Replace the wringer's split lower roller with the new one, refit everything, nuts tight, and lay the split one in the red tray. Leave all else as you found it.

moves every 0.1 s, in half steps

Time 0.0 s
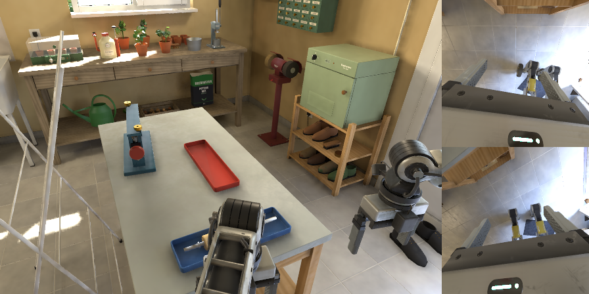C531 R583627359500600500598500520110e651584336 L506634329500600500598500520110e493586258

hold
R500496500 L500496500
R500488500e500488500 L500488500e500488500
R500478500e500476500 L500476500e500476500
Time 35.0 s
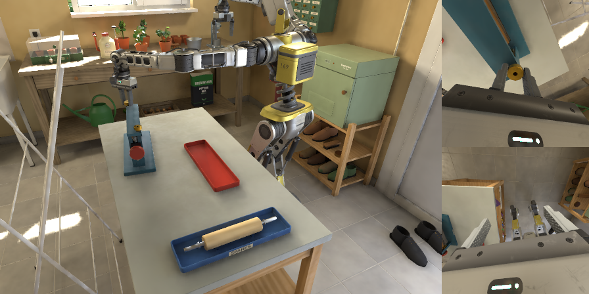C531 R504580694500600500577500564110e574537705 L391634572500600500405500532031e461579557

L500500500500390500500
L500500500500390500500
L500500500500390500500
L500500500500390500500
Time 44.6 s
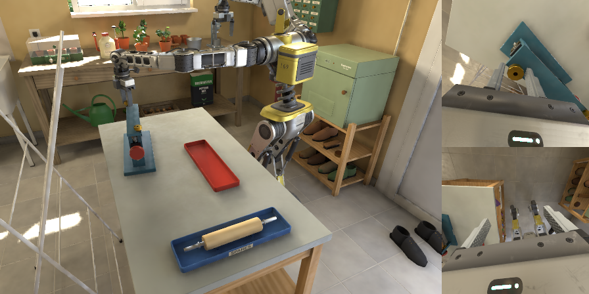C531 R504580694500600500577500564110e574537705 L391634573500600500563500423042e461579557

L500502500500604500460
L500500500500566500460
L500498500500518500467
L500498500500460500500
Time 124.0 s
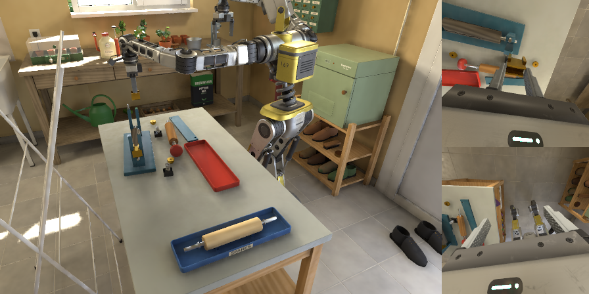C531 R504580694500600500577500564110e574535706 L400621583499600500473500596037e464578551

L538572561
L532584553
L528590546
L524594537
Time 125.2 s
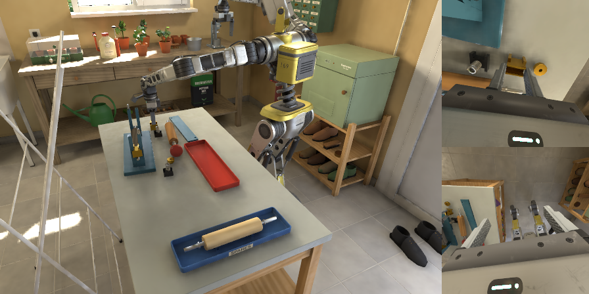C531 R504580694500600500577500564110e574536706 L411671600500600500473500596037e462587557

hold
hold
hold
L500500500500500500514
hold
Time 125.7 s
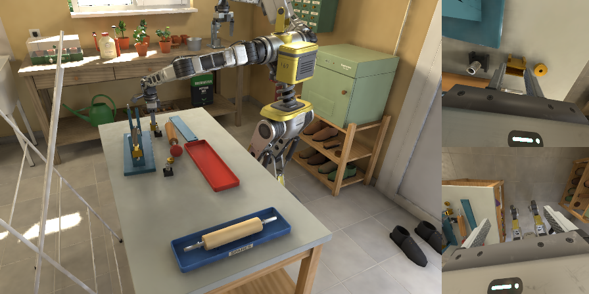C531 R504580694500600500577500564110e574536706 L411671600500600500473500596051e462587557

hold
hold
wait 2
L499488498
L500472497
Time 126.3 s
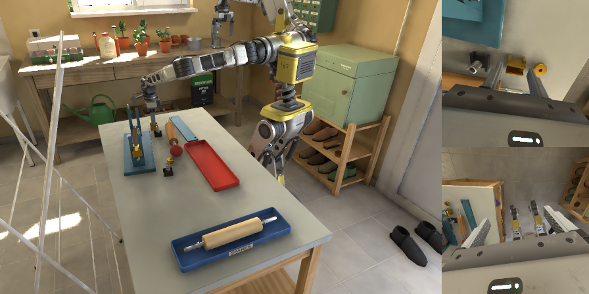C531 R504580694500600500577500564110e574536706 L411669600500600500473500596051e462586557

L501448492
L502428482
L500420461
L501422443
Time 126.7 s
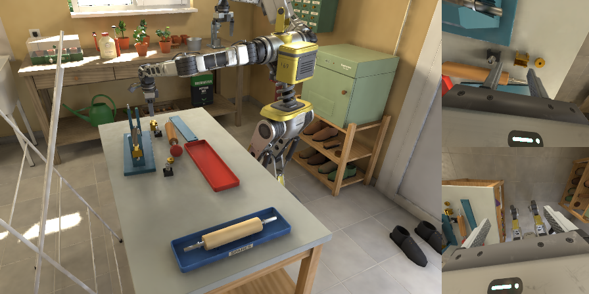C531 R504580694500600500577500564110e574536706 L411654594499600500473500596051e465582550

L502430430
L501440421
L502448416
L502452413
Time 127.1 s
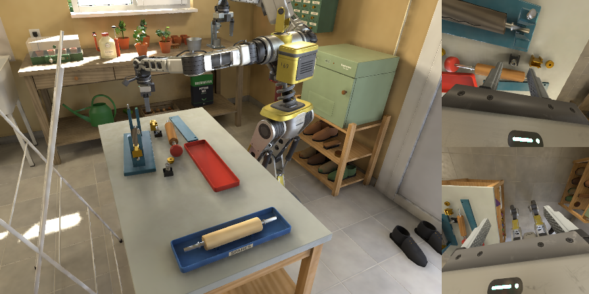C531 R504580694500600500577500564110e574536706 L412641576500600500473500596051e472578540

L503458410
L503462407
L502466406
L501470404
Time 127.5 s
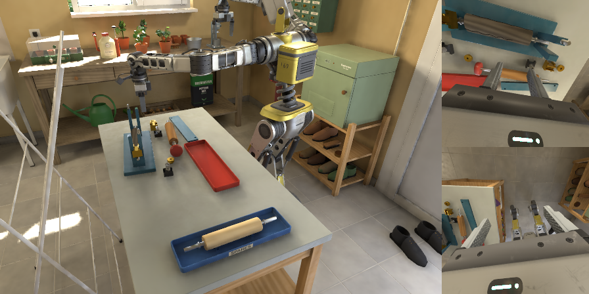C531 R504580694500600500577500564110e574536706 L412632556500600500473500596051e480575532

L502474403e522500479
L501478401
L501482401
L503486400
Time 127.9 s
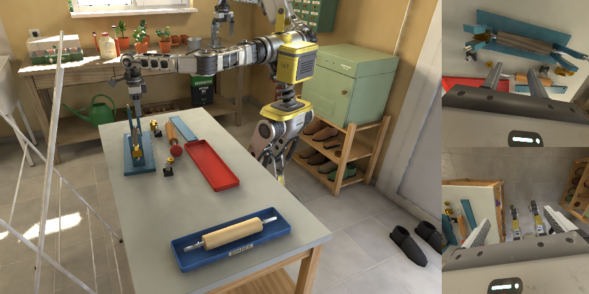C531 R504580694500600500577500564110e574536706 L413628534500600500473500596051e485574529

L503492400
L501500401
L501514411
L501526426
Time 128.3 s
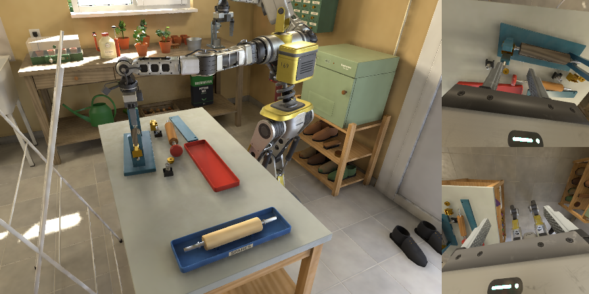C531 R504580694500600500577500564110e574536706 L414629513500600501473499596051e484574529

L501530453
L499526478
L498516494
hold
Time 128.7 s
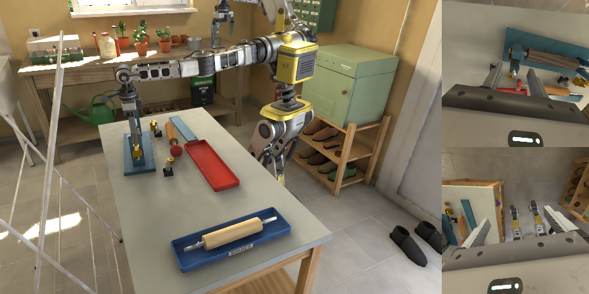C531 R504580694500600500577500564110e574536706 L414634509500600500473500596051e483576530

hold
hold
L500514500
L500530500
L498548501
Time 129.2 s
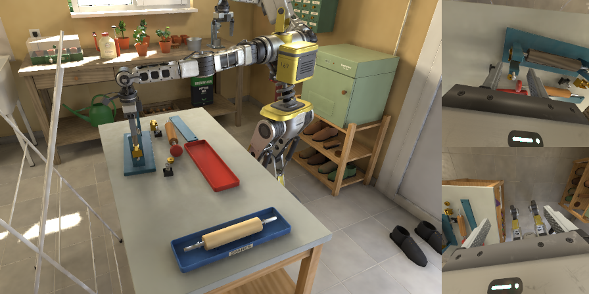C531 R504580694500600500577500564110e574536706 L414637509500600500473500596051e482576530

L500562500
L500566500
L500560500
L500542500
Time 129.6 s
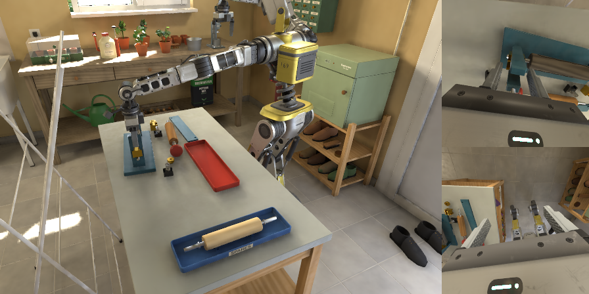C531 R504580694500600500577500564110e574536706 L414651509500600500473500596051e480579532

L500526500
L500512500
hold
hold
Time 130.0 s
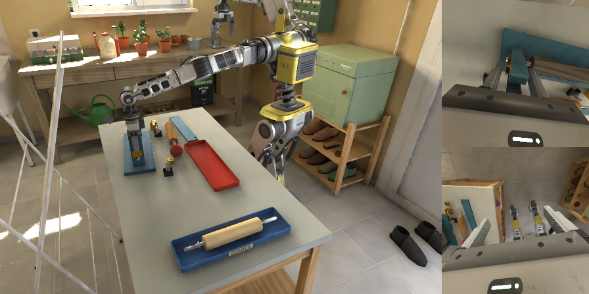C531 R504580694500600500577500564110e574536706 L413654509500600500473500596051e479580533

L500500500500500500460
L500500500500500500460
L500500500500500500460
L500500500500500500490
L500500500500500500490
L500500500500500500490
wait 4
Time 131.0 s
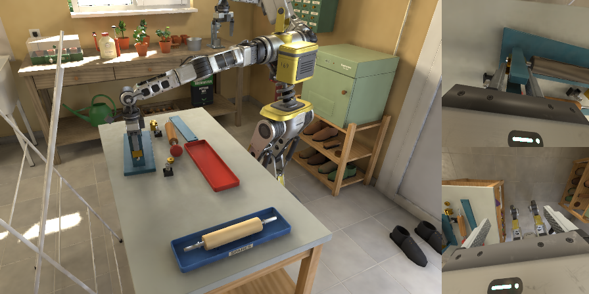C531 R504580694500600500577500564110e574536706 L413654509500600500473500596037e479580533

L500486500
L500470500
L500446500
L500424500
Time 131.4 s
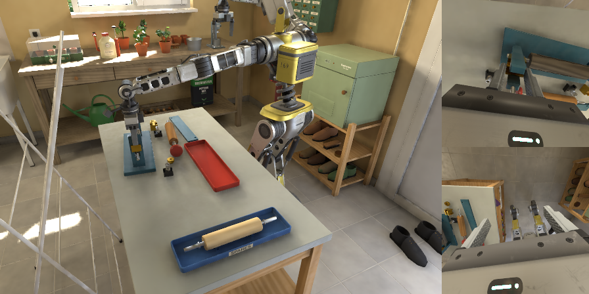C531 R504580693500600500577500564110e574536706 L413645509500600500473500596037e481579532

L502414499
L500412500
L500414500
L501418502
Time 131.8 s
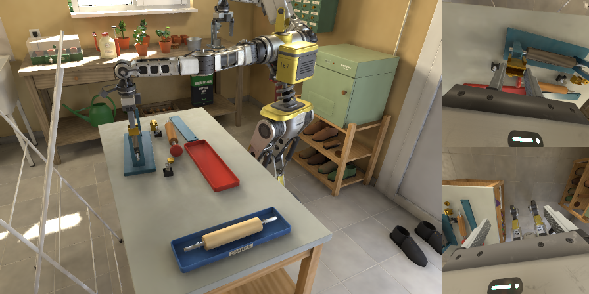C531 R504580694500600500577500564110e574536706 L414626508500600500473500596037e483574530

L507430510
L517448520
L535472539
L552496556e563502458
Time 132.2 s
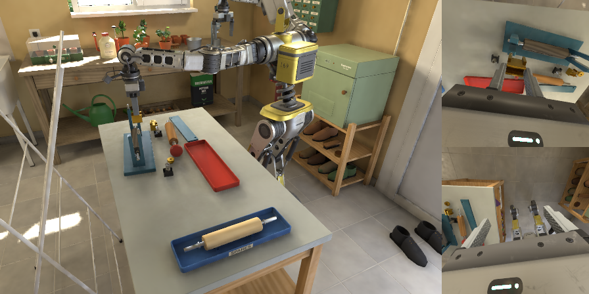C531 R504580694500600500577500564110e574536706 L419617515499600499473501596037e488571527

L558526562
L557552563
L549572556
L538584544
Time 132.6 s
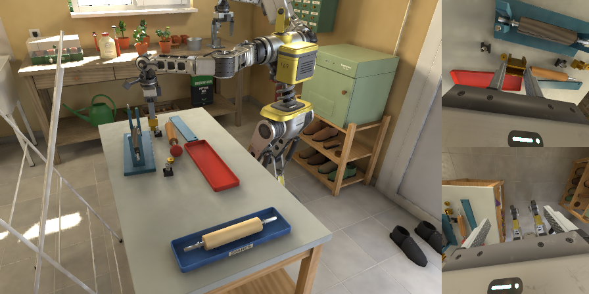C531 R504580694500600500577500564110e574536706 L431630527499600499473501596037e502573519

L527594532
L521598522
L512594514e497522500
L505586507
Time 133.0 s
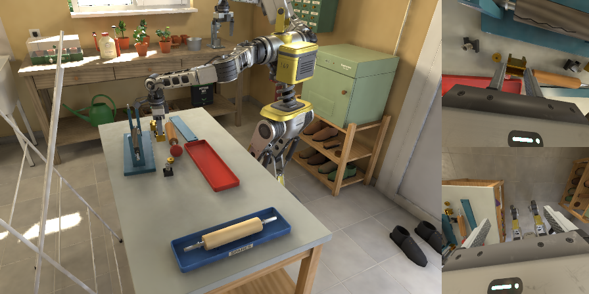C531 R504580693500600500577500564110e574536706 L434651531500600500473500596037e504577519

L501578502
L500570500
L500560500
L500550500
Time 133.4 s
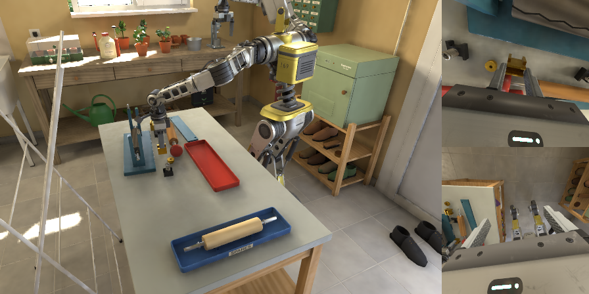C531 R504580694500600500577500564110e574536706 L434666531500600500473500596037e499581520

L500536500
L500522500
L502510499
hold
